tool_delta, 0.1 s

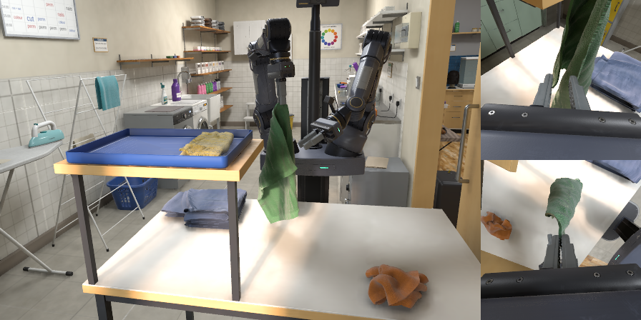R 132 149 1257, 5 100 -7, -29 8 95, 3. L 205 296 1247, -82 47 -33, -37 0 93, 24. Base. Camera 1415, -1 27 96, 100 3 0

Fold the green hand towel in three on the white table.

R500500500500500500501 B500500500
